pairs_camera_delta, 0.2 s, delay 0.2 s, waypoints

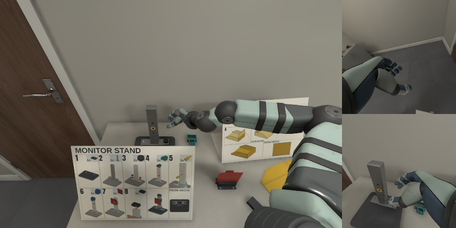R -3 34 655, -70 46 54, 15 -65 75, 34, tips 13 16 105, 20 62 105, 5 62 105, -8 34 55. L -461 183 348, -16 47 87, 80 -45 39, 44, tips 13 -11 104, 18 -68 105, 4 -68 105, -10 -69 103. Base. Head -28 42. Camera 697, 0 -74 -67

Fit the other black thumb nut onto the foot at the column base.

R: position x=+2 y=+0 z=+1 rotation rx=+0.0 ry=-0.1 rz=+0.1 thumb thumb_x=+0 thumb_y=+0 thumb_z=+0 index index_x=+0 index_y=+0 index_z=+0 middle middle_x=+0 middle_y=+0 middle_z=+0 ring ring_x=+0 ring_y=+0 ring_z=+0 | L: position x=+2 y=+0 z=+0 rotation rx=+0.0 ry=-0.1 rz=+0.1 grip=+1 thumb thumb_x=+0 thumb_y=+1 thumb_z=+0 index index_x=+0 index_y=-1 index_z=+0 middle middle_x=+0 middle_y=+0 middle_z=+1 ring ring_x=+0 ring_y=+0 ring_z=+0 | base forward=-2 left=-5 turn_left=-3.3
